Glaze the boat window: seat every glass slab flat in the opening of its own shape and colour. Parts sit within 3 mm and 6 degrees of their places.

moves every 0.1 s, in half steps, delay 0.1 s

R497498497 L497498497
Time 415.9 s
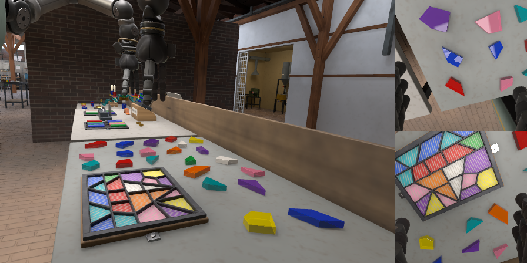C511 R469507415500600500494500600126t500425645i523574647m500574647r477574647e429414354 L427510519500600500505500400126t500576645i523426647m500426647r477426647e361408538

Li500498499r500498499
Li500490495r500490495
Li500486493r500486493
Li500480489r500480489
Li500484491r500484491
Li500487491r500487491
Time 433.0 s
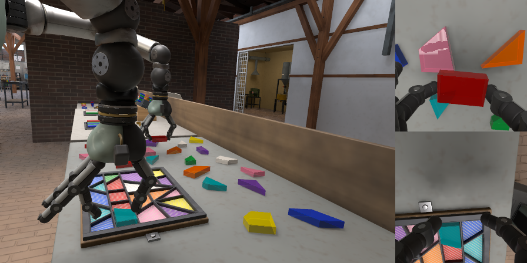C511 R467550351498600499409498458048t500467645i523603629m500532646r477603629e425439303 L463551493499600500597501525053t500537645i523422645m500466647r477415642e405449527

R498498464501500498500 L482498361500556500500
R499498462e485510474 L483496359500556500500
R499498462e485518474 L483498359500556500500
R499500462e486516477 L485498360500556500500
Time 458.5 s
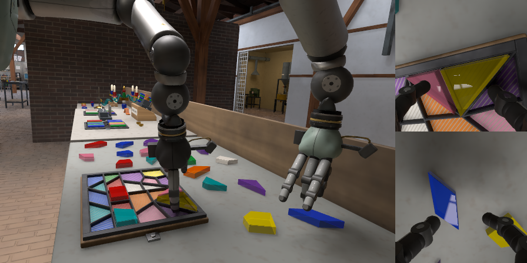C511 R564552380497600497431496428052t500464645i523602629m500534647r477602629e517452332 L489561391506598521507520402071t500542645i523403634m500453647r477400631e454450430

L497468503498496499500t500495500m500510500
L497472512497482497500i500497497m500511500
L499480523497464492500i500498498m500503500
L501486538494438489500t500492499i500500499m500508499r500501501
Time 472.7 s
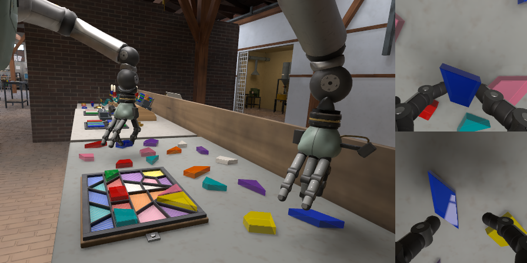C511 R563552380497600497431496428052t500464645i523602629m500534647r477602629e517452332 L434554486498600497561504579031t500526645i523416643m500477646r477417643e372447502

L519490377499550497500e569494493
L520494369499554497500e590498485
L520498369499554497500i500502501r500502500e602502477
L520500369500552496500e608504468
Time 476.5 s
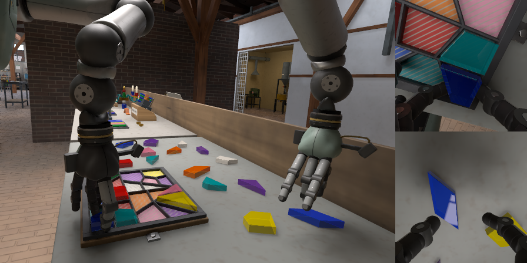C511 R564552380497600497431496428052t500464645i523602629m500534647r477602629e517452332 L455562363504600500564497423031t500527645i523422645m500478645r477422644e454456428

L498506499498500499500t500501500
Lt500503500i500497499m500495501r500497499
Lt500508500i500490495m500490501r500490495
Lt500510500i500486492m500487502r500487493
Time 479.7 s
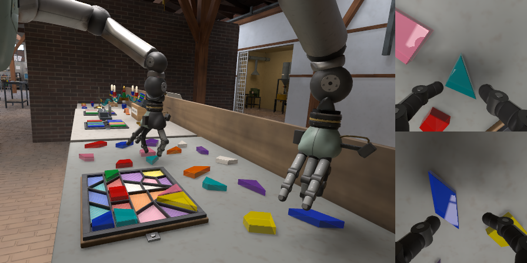C511 R564552380497600497431496428052t500464645i523602629m500534647r477602629e517453332 L461560477497600501584504446044t500531645i523397629m500470646r477397629e404446494

hold
hold
hold
hold
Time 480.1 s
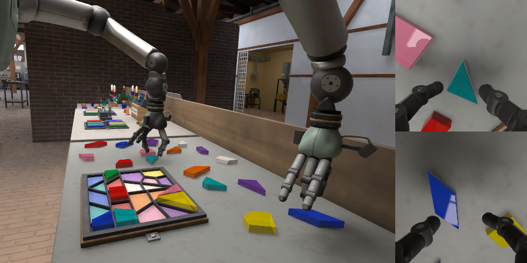C511 R564552380497600497431496428052t500464645i523602629m500534647r477602629e517453332 L461560478496600502584504446044t500531645i523397629m500470646r477397629e404446494

hold
L499498497
L500498496
hold
hold
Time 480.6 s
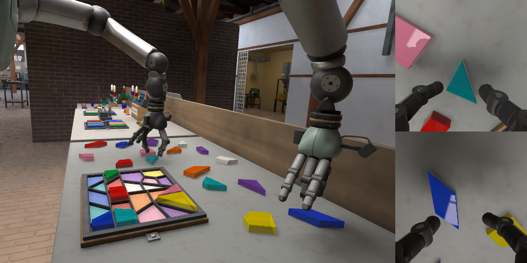C511 R564552380497600497431496428052t500464645i523602629m500534647r477602629e517453332 L461560477496600502584504446044t500531645i523397629m500470646r477397629e404446494

hold
L493508497501498498500
L491518496501496498500
L490522498
L495522498t500499500m500501500
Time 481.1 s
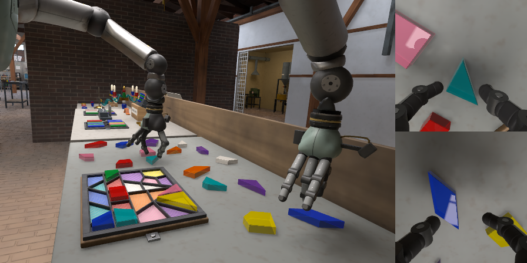C511 R564552380497600497431496428052t500464645i523602629m500534647r477602629e517453332 L460562477497600502585503447044t500531645i523397629m500470646r477397629e404447494

L498518499t500495500m500505500
L498512499t500492500m500508500
Lt500489500m500511500
Lt500498500i500501501m500503500r500501501
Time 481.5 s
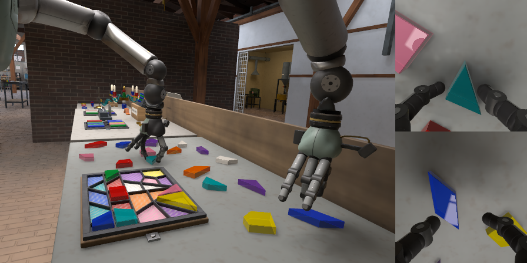C511 R564552380497600497431496428052t500464645i523602629m500534647r477602629e517453332 L460567477497600502585504447037t500528645i523397629m500474646r477397629e405450494

Lt500495499i500504503m500508498r500504503
Lt500492497i500506505m500513495r500506505
Lt500490497i500506505m500515495r500506505
Lt500492498i500506505m500510497r500506505
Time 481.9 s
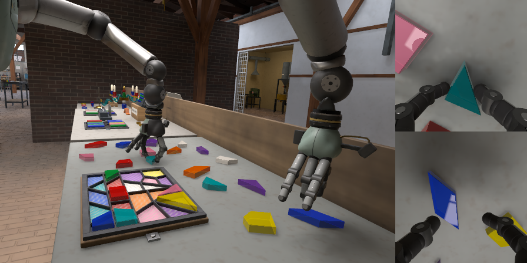C511 R564552380497600497431496428052t500464645i523602629m500534647r477602629e517453332 L460567477497600502585503447027t500524644i523401632m500479646r477400631e404450494

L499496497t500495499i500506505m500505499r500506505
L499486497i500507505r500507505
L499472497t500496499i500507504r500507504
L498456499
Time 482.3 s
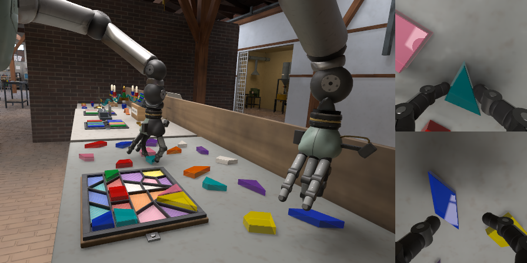C511 R564552380497600497431496428052t500464645i523602629m500534647r477602629e517453332 L460566477497600502585504447027t500524644i523407637m500479646r477407637e404449494

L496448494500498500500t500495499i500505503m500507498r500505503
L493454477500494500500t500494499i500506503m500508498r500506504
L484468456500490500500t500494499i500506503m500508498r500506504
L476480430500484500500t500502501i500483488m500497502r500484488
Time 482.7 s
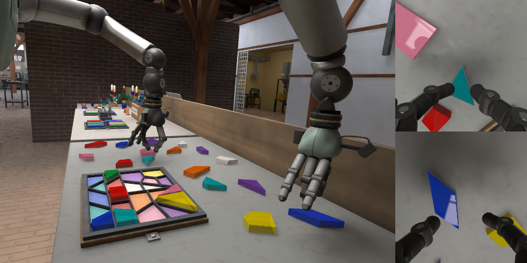C511 R564552380497600497431496428052t500464645i523602629m500534647r477602629e517453332 L459556475497600502586503449017t500520644i523414641m500485645r477414641e402444495

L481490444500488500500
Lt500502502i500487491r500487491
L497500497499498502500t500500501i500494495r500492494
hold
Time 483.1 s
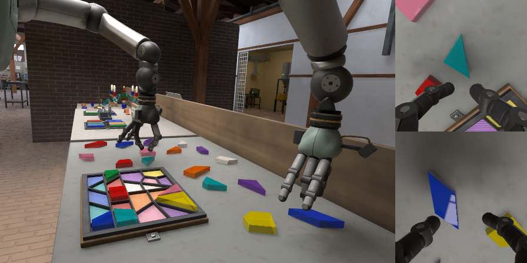C511 R564552380497600497431496428052t500464645i523602629m500534647r477602629e517453332 L456554465498600502590503456019t500520644i523400631m500483646r477401632e402444495

hold
L497502501500494500500t500501500m500499500
L498508504500482500500t500504500m500495500
L498516510500460500500t500508500m500492500
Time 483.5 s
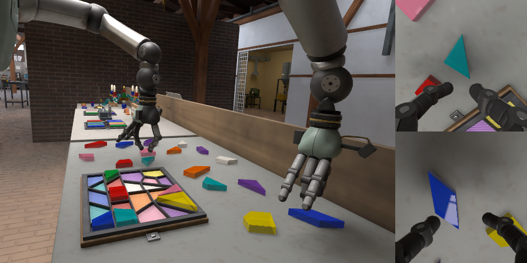C511 R564552380497600497431496428052t500464645i523602629m500534647r477602629e517453332 L456554465497600502591504458019t500519645i523397629m500482646r477397629e402444495

L500520515500440500500t500511500m500489500
L498520519500432500500t500510500m500491500
L498516519499434502500
L499510513499452502500m500497500
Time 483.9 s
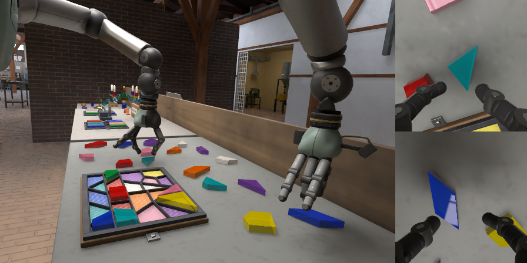C511 R564552380497600497431496428052t500464645i523602629m500534647r477602629e517453332 L456558468496600501600504497038t500529645i523397629m500473647r477397629e401449496

L498504505500476500500
L497502501500490500500
hold
hold
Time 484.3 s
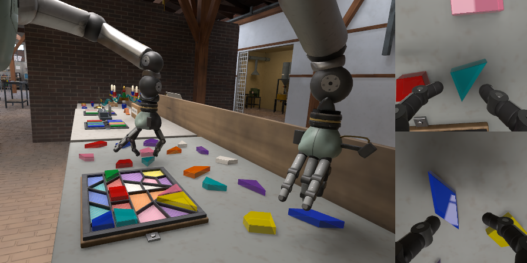C511 R564552380497600497431496428052t500464645i523602629m500534647r477602629e517453332 L456560470496600499598504521044t500532645i523397629m500470647r477397629e400451496

L501508498
L502518496501500498500
L502524496
L499526497t500498500m500502500
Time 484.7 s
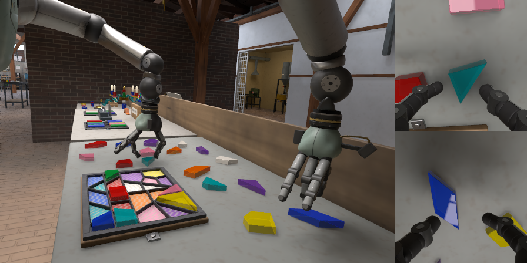C511 R564552380497600497431496428052t500464645i523602629m500534647r477602629e517453332 L457562470496600499598504521045t500532645i523397629m500470647r477397629e400453496

L498520499t500495500m500505500
L498510499t500491500m500509500
L496504498t500489500m500511500
Lt500497499m500504499r500501501
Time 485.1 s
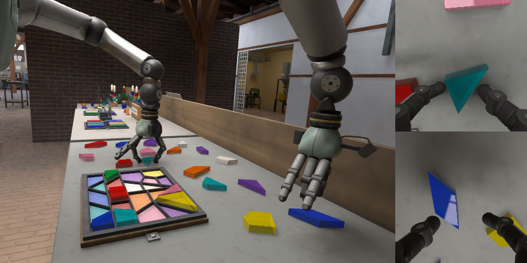C511 R564552380497600497431496428052t500464645i523602629m500534647r477602629e517453332 L457566470497600499598504521037t500529645i523397629m500474647r477397629e401455495

Lt500493498i500502502m500509497r500503502
Lt500489497i500506505m500514495r500506505
Lt500488497i500508506m500516495r500506505
Li500507506m500513496r500506505
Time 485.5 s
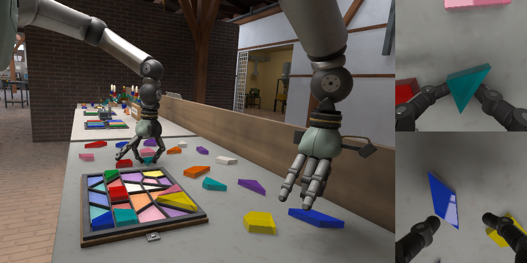C511 R564552380497600497431496428052t500464645i523602629m500534647r477602629e517453332 L457567470497600499598503521025t500524644i523399631m500481645r477400632e401455495

L496498498i500506505m500513496r500506505
L496488498i500507505r500506505e505486498
L498472499t500491498m500511496r500507505
L497456497t500495499m500507498
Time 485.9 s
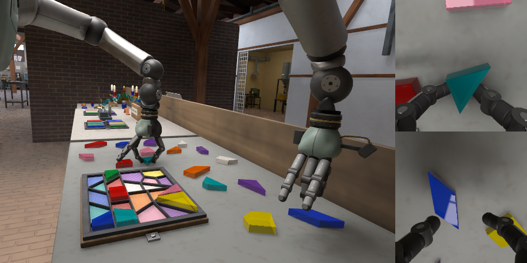C511 R564552380497600497431496428052t500464645i523602629m500534647r477602629e517452332 L457566470496600499598504521024t500523644i523407638m500481646r477406636e401454495

L496446494t500496499i500503502m500505498r500502501
L492452479500496500500t500495499i500503502m500507498r500502501
L487466459500490500500t500494498m500509497r500503502
L480478430500482500500t500492498m500511497r500505503
